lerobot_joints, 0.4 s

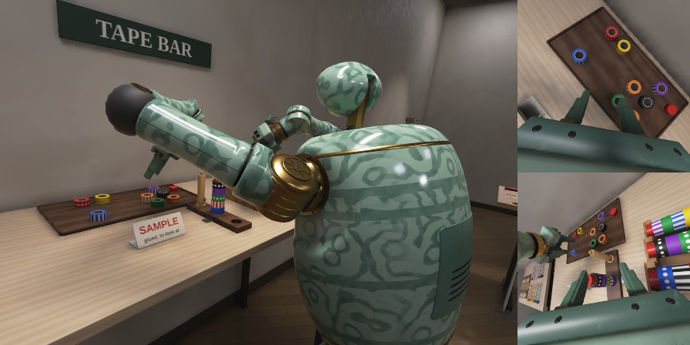R joints 116 23 -75 124 -141 86 76, 491 63 189, 53 57 -63, 26 -81 -52, 56. L joints 140 46 -115 102 -133 110 63, 602 317 132, 33 37 -87, 74 -68 -1, 50. Torso joints 169. Base. Camera -224 604 345, 74 -63 -22, -63 -77 8
{"right_j1.pos": 115.5, "right_j2.pos": 22.5, "right_j3.pos": -74.5, "right_j4.pos": 123.7, "right_j5.pos": -141.1, "right_j6.pos": 86.0, "right_j7.pos": 76.4, "right_grip.pos": 51, "left_j1.pos": 140.2, "left_j2.pos": 45.8, "left_j3.pos": -114.6, "left_j4.pos": 102.3, "left_j5.pos": -132.9, "left_j6.pos": 110.4, "left_j7.pos": 63.2, "left_grip.pos": 45, "t1.pos": 169.2, "forward.pos": 0.0, "left.pos": 0.0, "turn_left.pos": 0.0}

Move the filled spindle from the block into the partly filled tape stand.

{"right_j1.pos": 125.6, "right_j2.pos": 7.6, "right_j3.pos": -89.5, "right_j4.pos": 127.9, "right_j5.pos": -155.7, "right_j6.pos": 89.6, "right_j7.pos": 70.6, "right_grip.pos": 51, "left_j1.pos": 132.9, "left_j2.pos": 44.7, "left_j3.pos": -116.9, "left_j4.pos": 80.8, "left_j5.pos": -131.3, "left_j6.pos": 99.1, "left_j7.pos": 54.7, "left_grip.pos": 45, "t1.pos": 169.8, "forward.pos": 0.0, "left.pos": 0.0, "turn_left.pos": 0.0}
